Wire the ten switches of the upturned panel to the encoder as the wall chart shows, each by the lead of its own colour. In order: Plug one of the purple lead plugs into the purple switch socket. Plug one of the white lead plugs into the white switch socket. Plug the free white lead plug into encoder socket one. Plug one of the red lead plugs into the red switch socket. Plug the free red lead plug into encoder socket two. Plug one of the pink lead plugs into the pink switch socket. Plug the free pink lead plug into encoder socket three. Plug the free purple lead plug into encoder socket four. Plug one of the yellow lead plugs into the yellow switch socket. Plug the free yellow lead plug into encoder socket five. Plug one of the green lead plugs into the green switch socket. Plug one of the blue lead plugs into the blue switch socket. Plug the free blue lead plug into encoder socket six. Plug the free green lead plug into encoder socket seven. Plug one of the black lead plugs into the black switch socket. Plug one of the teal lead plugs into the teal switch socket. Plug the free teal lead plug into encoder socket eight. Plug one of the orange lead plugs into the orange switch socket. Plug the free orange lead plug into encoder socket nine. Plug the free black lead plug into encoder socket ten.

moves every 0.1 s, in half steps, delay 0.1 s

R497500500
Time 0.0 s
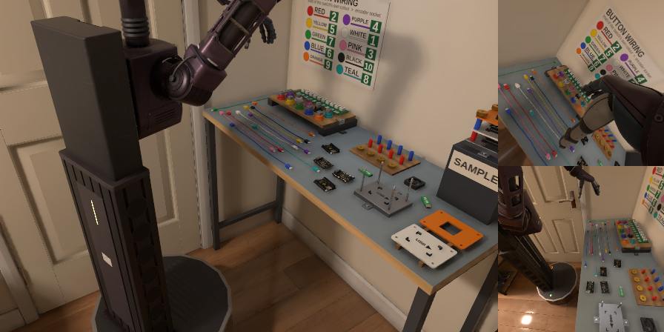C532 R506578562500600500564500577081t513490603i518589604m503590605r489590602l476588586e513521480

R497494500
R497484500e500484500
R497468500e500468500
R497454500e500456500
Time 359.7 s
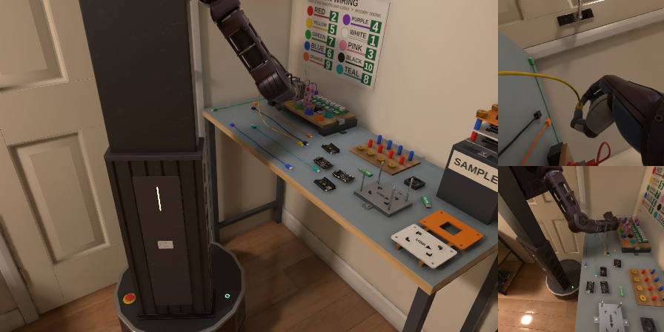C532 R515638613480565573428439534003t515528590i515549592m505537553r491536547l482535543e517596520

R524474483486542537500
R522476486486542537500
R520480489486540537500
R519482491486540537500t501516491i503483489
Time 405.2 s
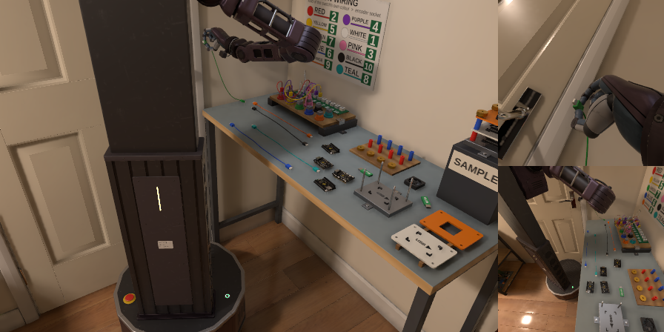C532 R459588612425548545473415546003t514528590i516549591m506538553r491536547l482535543e540572536

R559468444483468496500
R569494436490474483500
R575518435496482475500
R576532438500486468500
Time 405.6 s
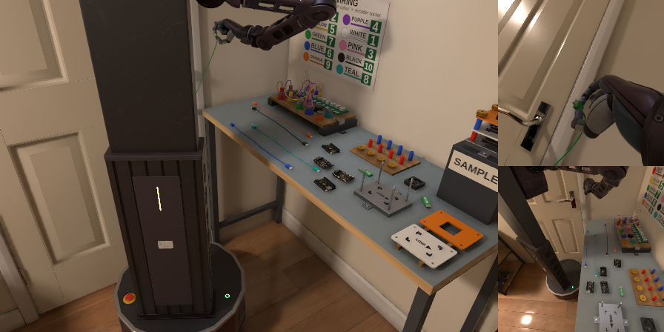C532 R471583601421556524460422548003t514528590i516549591m506538553r491536547l482535543e550543540

R575538443502486462500
R574542444504484459500
R574546444507482456500t504517490
R574548444506478453500
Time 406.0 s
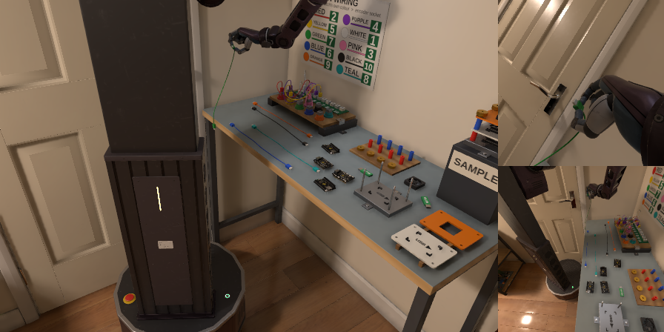C532 R487591589435574519437434541003t514528590i516549591m506538553r491536547l482535543e550523539

R571550448506474453500
R567552450508468454500
R565554453508464457500
R562556453509460460500
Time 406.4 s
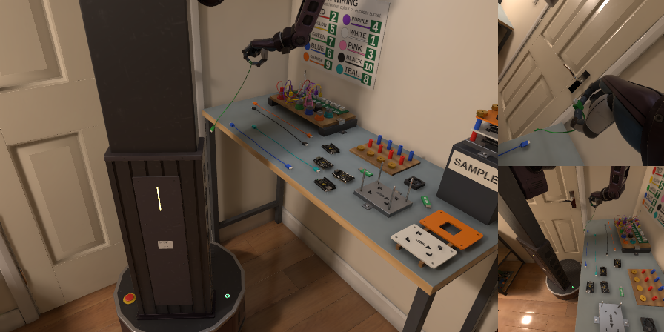C532 R503601578458590513414456525003t515528590i516549591m506538553r491536547l482535543e548514541

R561560455508456464500
R558566456509452467500
R557572454511452471500
R551576455512454476500
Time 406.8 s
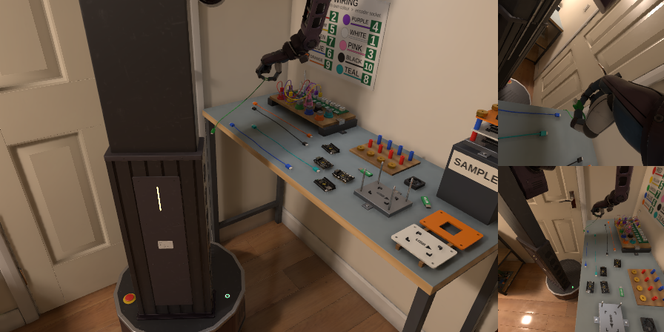C532 R516613569477597509403477494003t515528590i516549591m506538553r491536547l482535543e547515543

R548578456514456480500
R546582456516460484500
R543586457520466489500
R537590458522470493500
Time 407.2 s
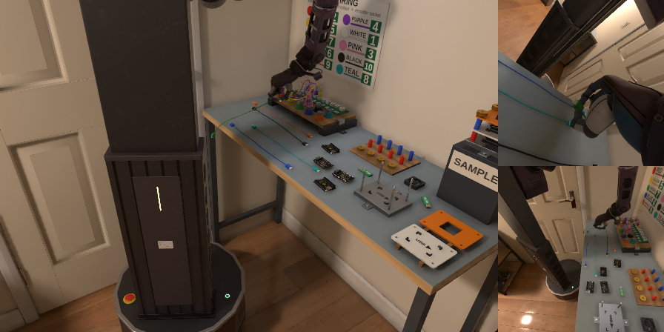C532 R526629560485598514407491465003t515528590i516549591m506538553r491536547l482535543e549525542

R532590461520476497500
R527592465518480498500
R524588470516486499500
R517580476511492498500
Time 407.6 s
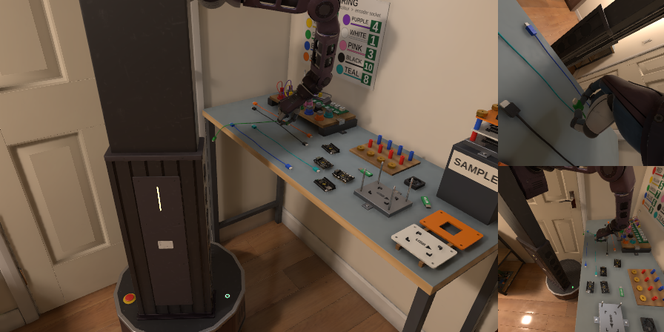C532 R533648553483595525414498449003t515528590i516549591m506538553r491536547l482535543e550542536

R513566482507496500500
R508552486503498500500
R504534491501498498500t503515491i502486491
R501516496t503513493i502488493l500500499
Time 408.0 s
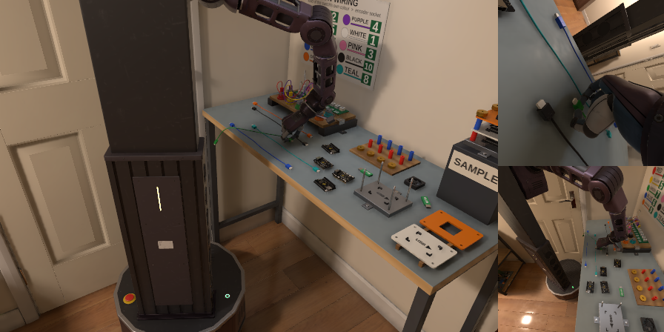C532 R536661549481594528416500446003t515528590i516549591m506538553r491536547l482535543e547557530

Rt502508496i501492496m500500499r500501499
Ri501494496
hold
Rt501508497
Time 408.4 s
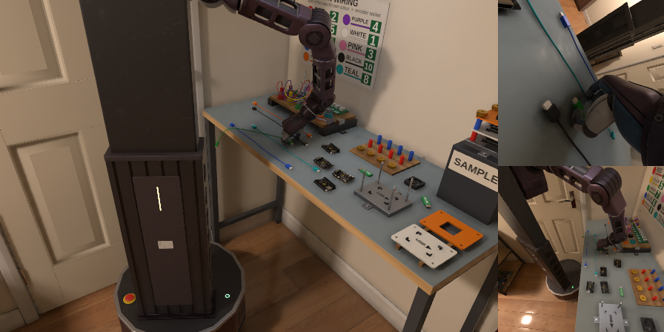C532 R536662549482594529416500446003t516527590i515549591m506538552r491537546l481535542e546560530

hold
R499498502
hold
hold
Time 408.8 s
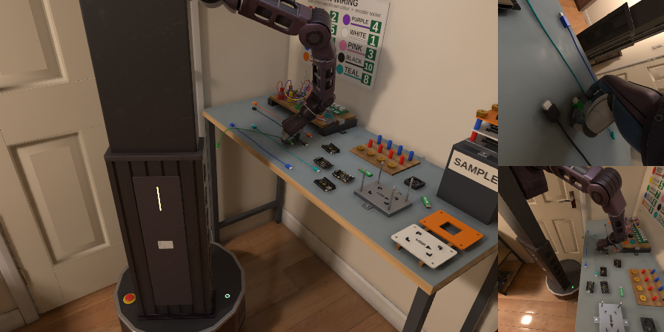C532 R536662549482594528416500446003t516528590i515549591m506538552r492537546l481535542e546559530

R499498502t500504498i501496498
Rt500501500i500499500
Rt500498500i500502500
Rt500496500i499504500
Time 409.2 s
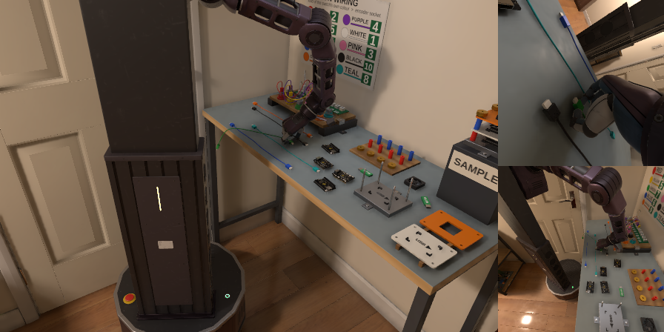C532 R536662549482594528416500446004t516527591i515550591m506538552r492537546l481535542e546559530

Rt500495501i499505500
Rt500496500
Rt499498500m500499504r500500503l501498502
Ri500502500m500499507r500499504l501498504
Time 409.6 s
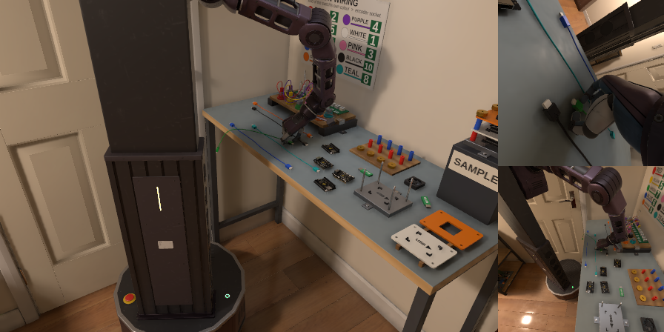C532 R536662549482594528416500446011t516523591i515555591m506538552r492537546l481535542e546559530

R497496500t499500500m500499507r500498506l501498504
R497490500t499500500m500500505r500496504l500499505
R497484500m500500504r500498504
R497478500
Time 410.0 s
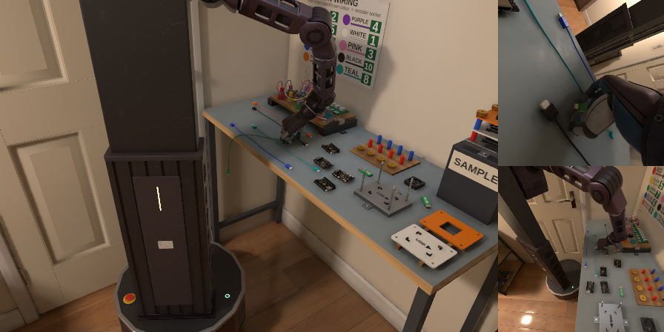C532 R536660549482594528416500446011t515522591i515556591m506536560r492534553l482533547e546558530

R497476500l500500501
R499474502r500500502l500500501
R499480502
R499488502
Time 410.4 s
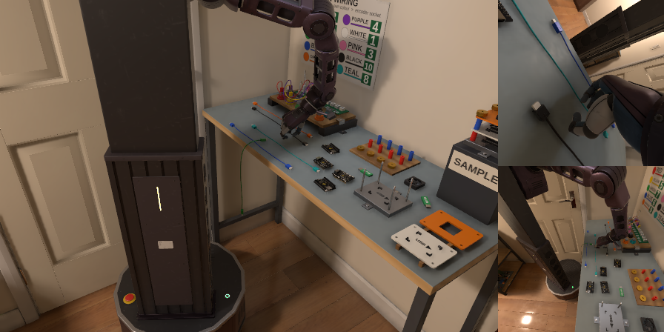C532 R536656549482594528416500446011t515522591i515556591m506536562r492534555l482532549e548553531

R497496500
hold
hold
hold
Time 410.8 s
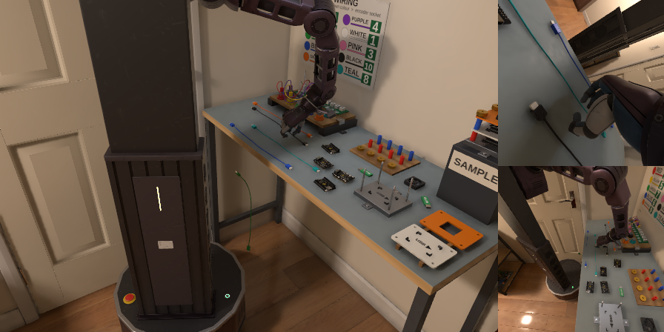C532 R536655549482594529416500446011t515522591i515556591m506536562r492533556l482533550e548552531

hold
hold
hold
hold
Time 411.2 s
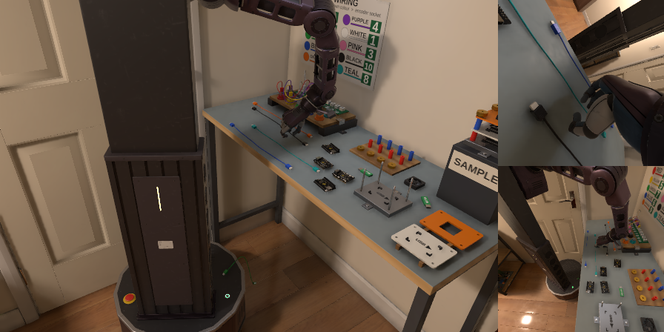C532 R536655549482594528416500446011t515522591i515556591m506536562r492533556l482533550e548552531

hold
hold
hold
hold
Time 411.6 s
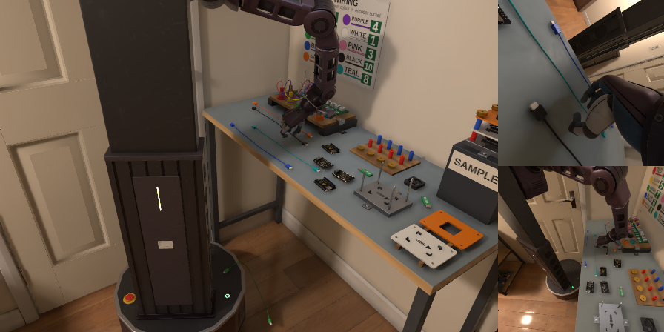C532 R536655549482594528416500446011t515522591i515556591m506536562r492533556l482533550e548552531

hold
hold
hold
hold
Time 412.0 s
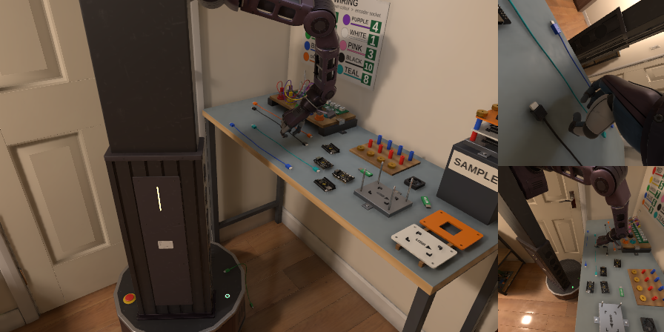C532 R536655549482594528416500446011t515522591i515556591m506536562r492533556l482533550e548552531

hold
hold
hold
hold
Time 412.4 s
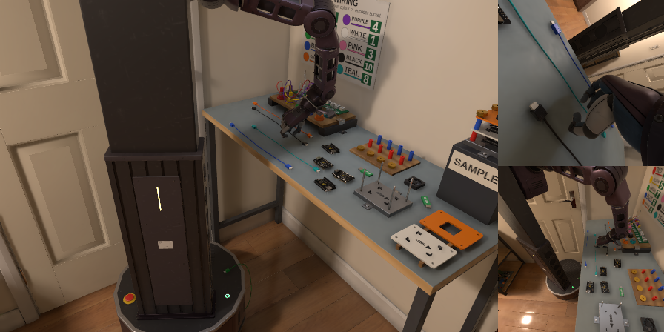C532 R536655549482594528416500446011t515522591i515556591m506536562r492533556l482533550e548552531

hold
hold
hold
hold
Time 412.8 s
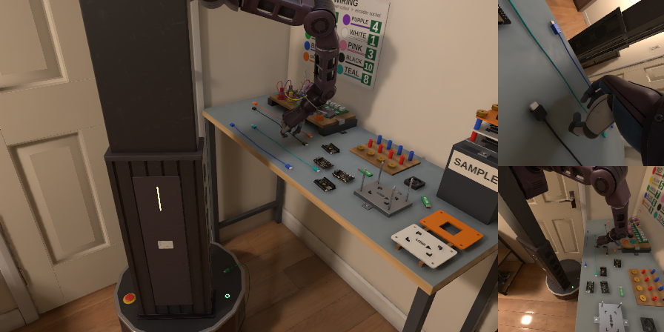C532 R536655549482594528416500446011t515522591i515556591m506536562r492533556l482533550e548552531

hold
hold
hold
hold
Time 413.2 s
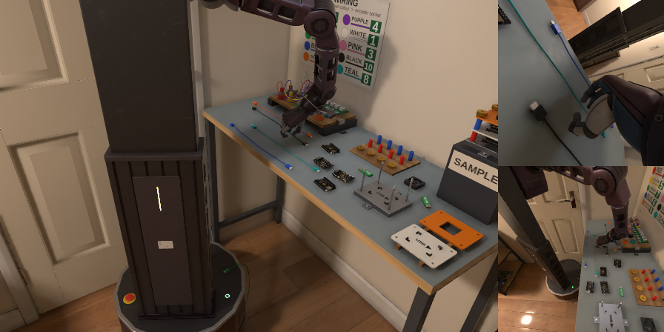C532 R536655549482594528416500446011t515522591i515556591m506536562r492533556l482533550e548552531

hold
hold
hold
hold
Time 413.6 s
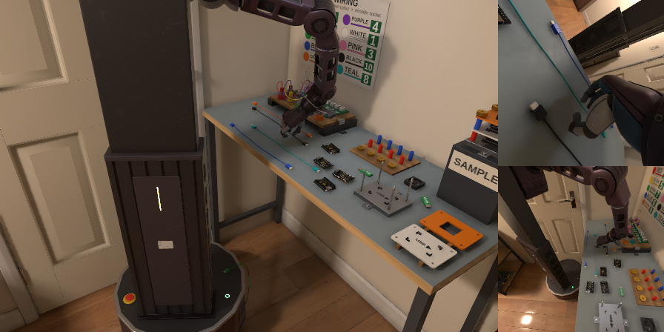C532 R536655549482594528416500446011t515522591i515556591m506536562r492533556l482533550e548552531

hold
hold
hold
hold
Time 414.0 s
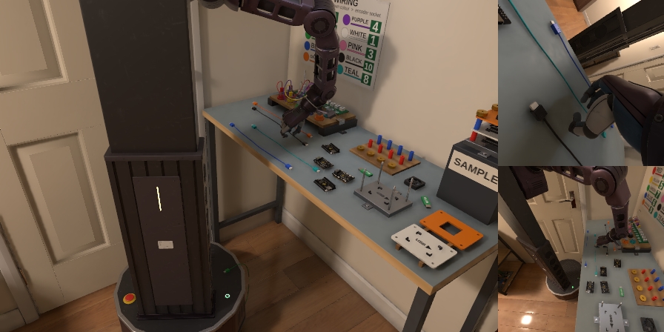C532 R536655549482594528416500446011t515522591i515556591m506536562r492533556l482533550e548552531

hold
hold
R498484489
R497470473
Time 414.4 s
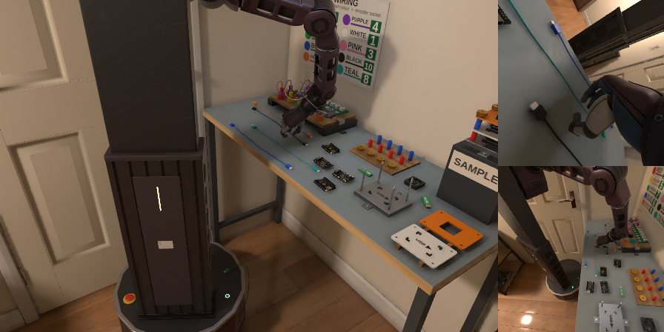C532 R536655549482594529416500446011t515522591i515556591m506536562r492533556l482533550e548552531

R496462450496502499500
R493462427494504498500
R492464404491506499500
R491468388490508497500
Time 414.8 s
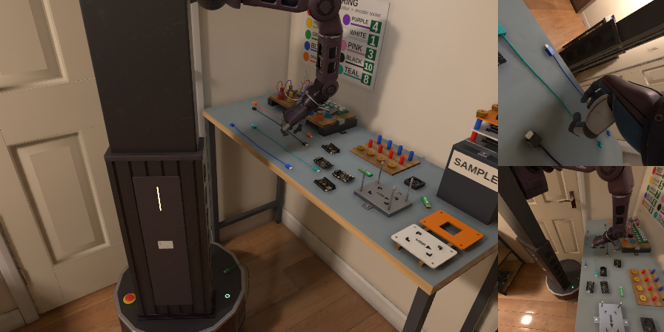C532 R536648537483595526415500448011t515522591i515556591m506536562r492533556l482533550e550542534

R488472381490510497500
R488474379490512497500
R487478376490516497500
R486484378491518499500
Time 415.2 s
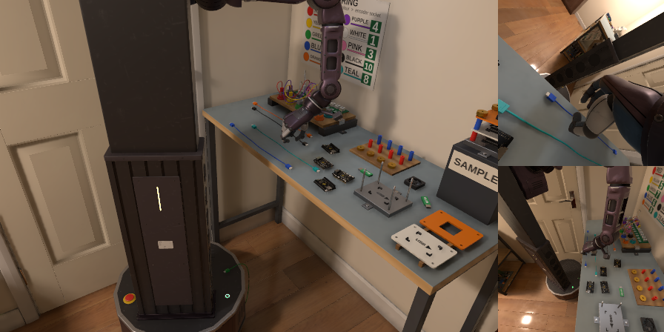C532 R534642513487597520411498455011t515522591i515556591m506536562r492533556l482533550e550536536

R487490376492520497500
R491494378492520497500
R494500388493518495500
R496506399495514497500
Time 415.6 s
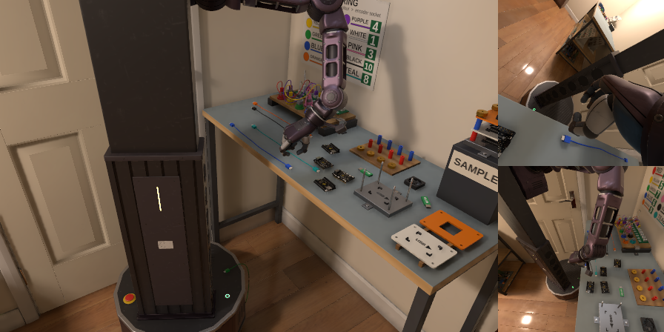C532 R533641488491598517405497468011t515522591i515556591m506536562r492533556l482533550e550541528

R496514416495512497500
R496520433495510497500
R497526456e485536462
R497526476497502498500e488532479
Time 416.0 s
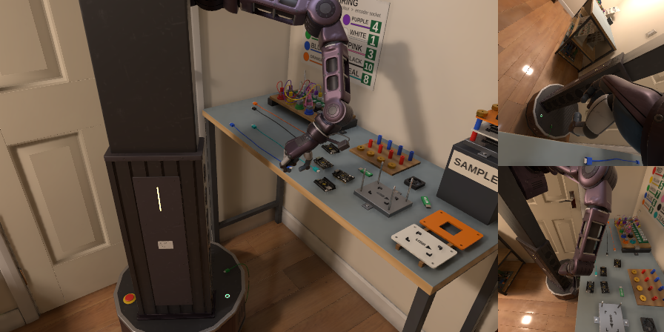C532 R532644472494599515403498476011t515522591i515556591m506536562r492533556l482533550e548549516

R497518493
hold
hold
hold
B499502500
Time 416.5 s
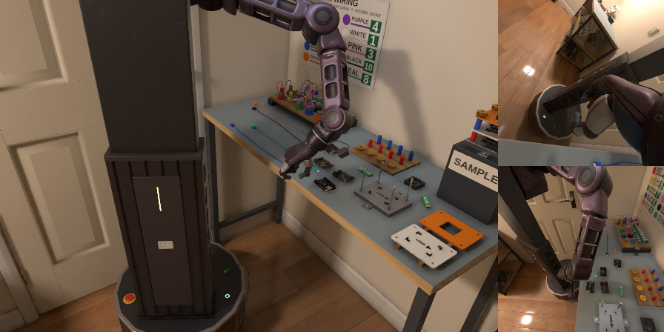C532 R532647470495599514403498476011t515522591i515556591m506536562r492533556l482533550e546553514

B495508500
B490517500
B484526500
B479534500
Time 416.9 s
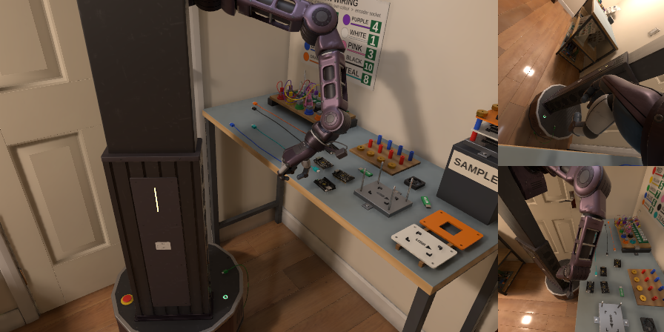C532 R530648468495599513403498476011t515522591i515556591m506536562r492533556l482533550e543553512

B474542500
R498500499 B470549500
B467553501
B465557501
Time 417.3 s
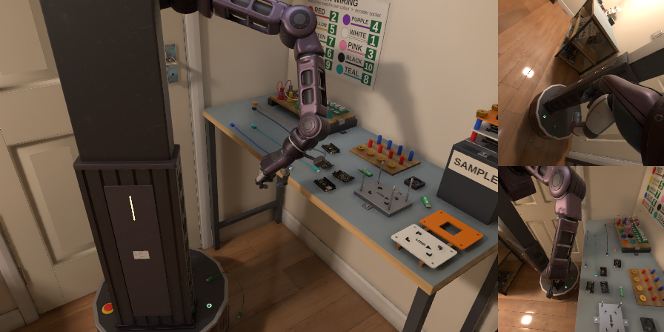C532 R513647457495599514403498476011t515522591i515556591m506536562r492533556l482533550e527553501

B464560500
B463561500
B463560500
B464558500
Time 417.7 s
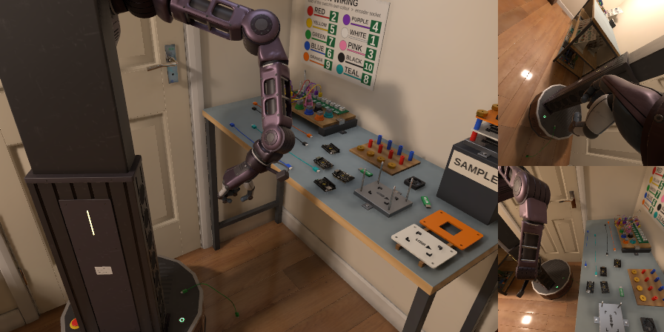C532 R489647441495599514403499476011t515522591i515556591m506536562r492533556l482533550e503553485

B466555500
B470549501
B473544500
B477538500
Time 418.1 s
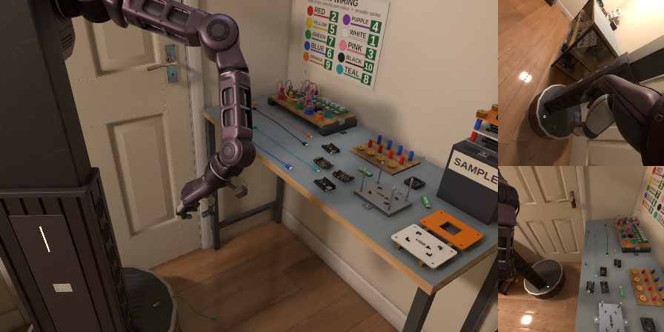C532 R467647426495599514403499476011t515522591i515556591m506536562r492533556l482533550e481553470

B482529500
B488520500
B493511500
hold
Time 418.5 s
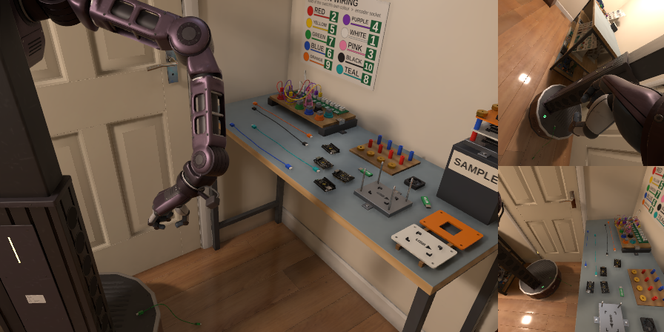C532 R454647417495599514403499476011t515522591i515556591m506536562r492533556l482533550e468553462

hold
hold
hold
hold
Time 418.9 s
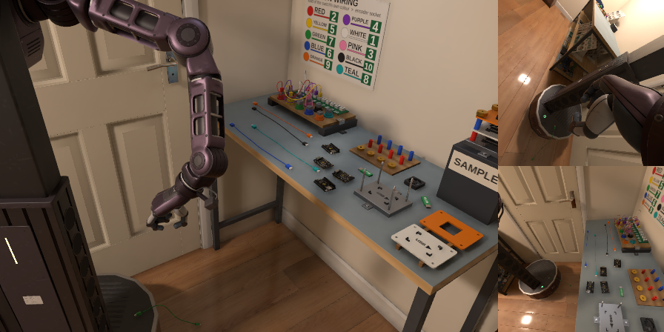C532 R454648417495599514403498476011t515522591i515556591m506536562r492533556l482533550e468553461

R497498500
R501498508498502499500
R505498521497506498500
R504504540495510494500
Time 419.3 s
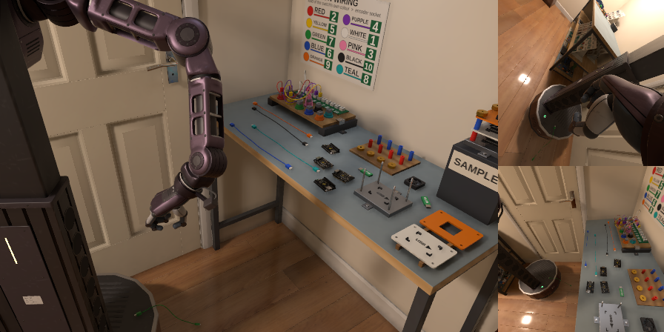C532 R454647417495599513403499476011t515522591i515556591m506536562r492533556l482533550e468553461

R498522558491516491500
R487542577489524487500
R479554595488530486500
R471556607487532484500
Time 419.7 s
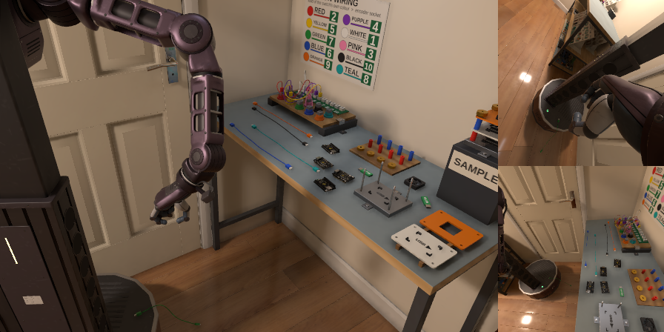C532 R454652427502600508401503487011t515522591i515556591m506536562r492533556l482533550e469552466

R465554615488532482500
R462550620488534482500
R462546623491534481500
R465542625491534481500
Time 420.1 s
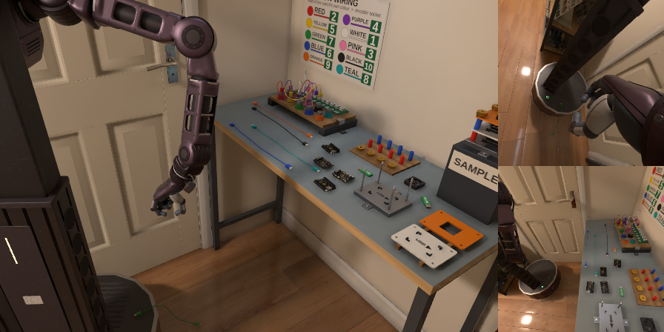C532 R449663449515599498401515509011t515522591i515556591m506536562r492533556l482533550e469553471

R470536626489534480500
R476530630491536479500
R486522627491536479500
R495516619491534479500e488536504
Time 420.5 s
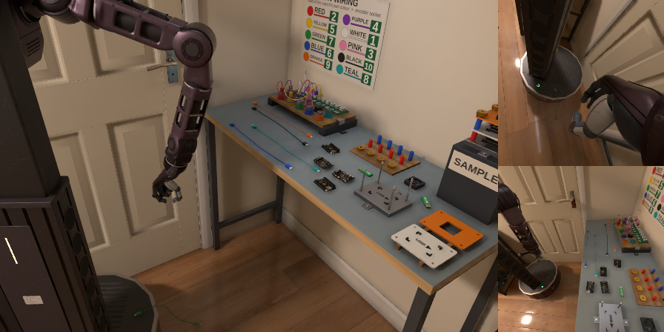C532 R443671475526595486409530530011t515522591i515556591m506536562r492533556l482533550e468558474

R505514611491530481500e486538510
R510514593492526484500
R512520577493522485500
R510526556494516488500
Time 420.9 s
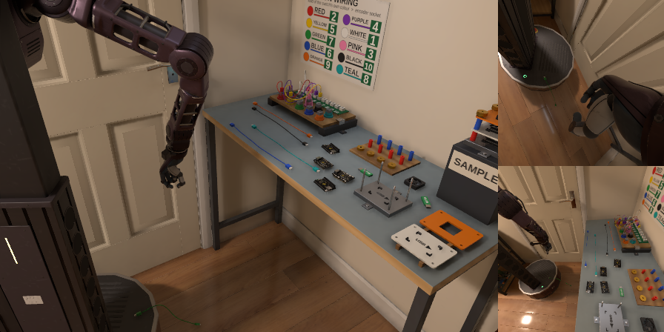C532 R444674496534590473423543546011t515522591i515556591m506536562r492533556l482533550e465565475

R507532535497508493500
R503530517500504497500
R500518507
hold
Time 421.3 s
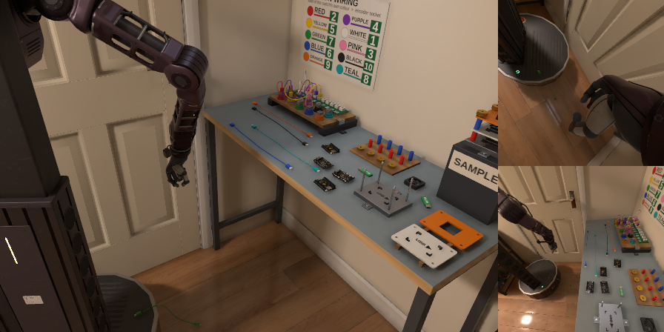C532 R446680504536587467429548551011t515522591i515556591m506536562r492533556l482533550e461573478

hold
R498500499
R498502499
R498508499e500508500
R497514500e500516500
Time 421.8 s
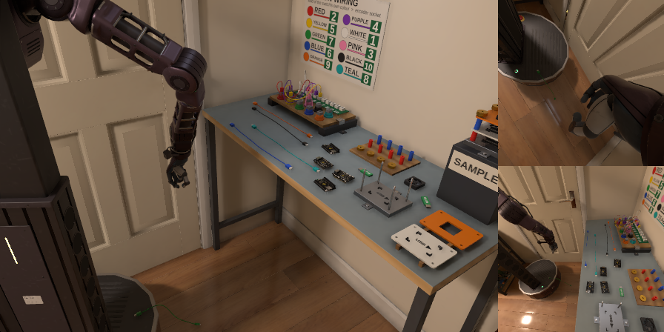C532 R446681505536587468429548551011t515522591i515556591m506536562r492533556l482533550e461574478

R499522502e500522500
R499526502e500528500
R497534500e500536500
R498540499e500542500
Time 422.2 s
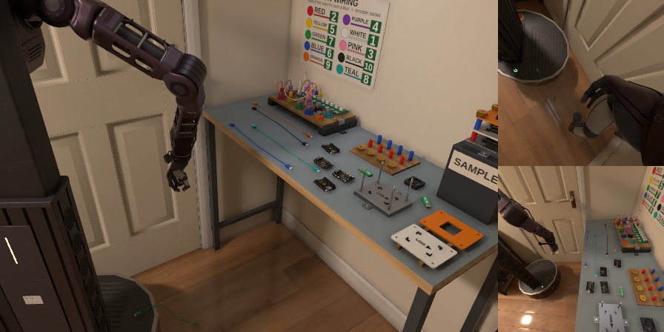C532 R446685505536587468429548551011t515522591i515556591m506536562r492533556l482533550e460578478

R500548500e497548500
R500554500e494552501
R497550500e496550502
R497542500e500544500
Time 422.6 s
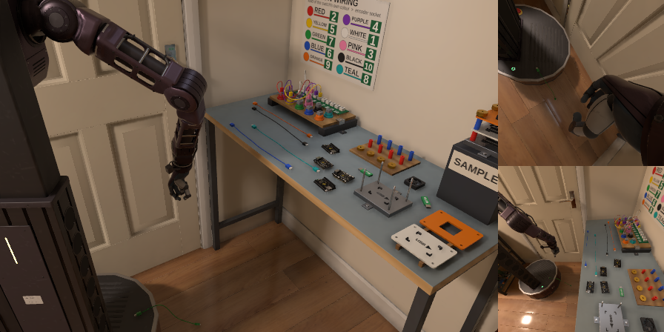C532 R446695505536587468429548551011t515522591i515556591m506536562r492533556l482533550e460588478

R497542500e500544500
R499544502e500544500
R497544500e500544500
R497544500e500544500
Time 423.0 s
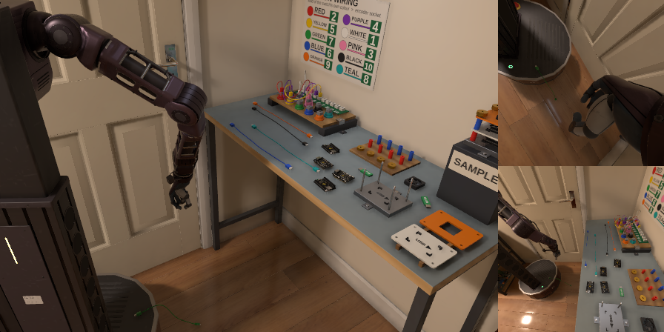C532 R446704505536587468429548551011t515522591i515556591m506536562r492533556l482533550e460597478

R498544499e500544500
R500542500e500542500
R499540502e502542501
R499542502e502544501
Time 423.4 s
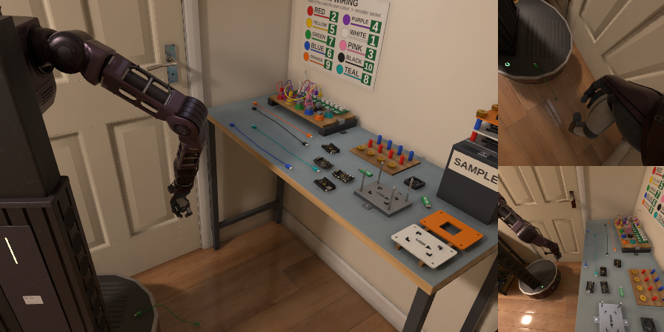C532 R446713505536587468429548551011t515522591i515556591m506536562r492533556l482533550e460606478

R497546500e500548500
R498546499e500546500
R498546499e499548502
R499544502e500546500
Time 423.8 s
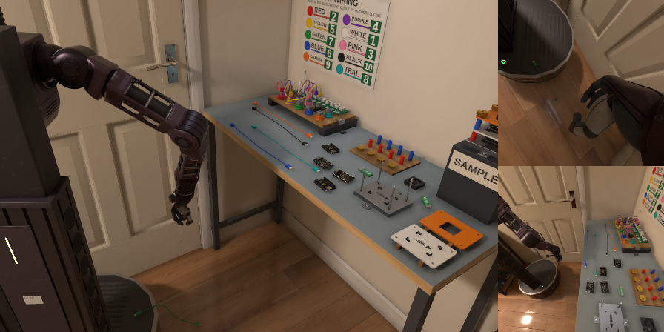C532 R446722505536587468429548551011t515522591i515556591m506536562r492533556l482533550e460615478

R497544500e500546500
R497542500e502542501
R500544500e500546500
R500544500e500546500
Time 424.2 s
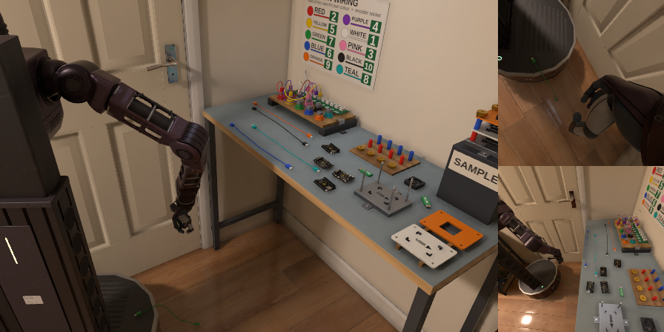C532 R446731505536587468429548551011t515522591i515556591m506536562r492533556l482533550e460624478

R498542499e500544500
R497542500e500542500
R497544500e499546502
R499544502e500546500
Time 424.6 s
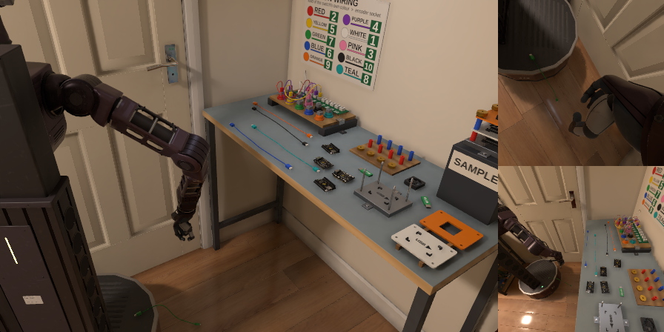C532 R446740505536587468429548551011t515522591i515556591m506536562r492533556l482533550e460633478

R500546500e500546500
R500542500e500544500
R498544499e499544502
R497542500e500542500
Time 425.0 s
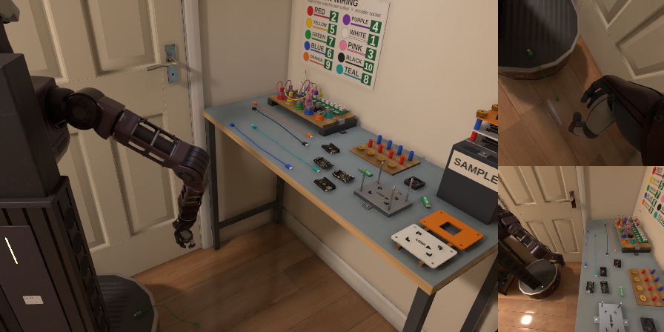C532 R446749505536587468429548551011t515522591i515556591m506536562r492533556l482533550e460642478

R497542500e500544500
R500540500e500542500
R500542500e500542500
R500542500e500544500
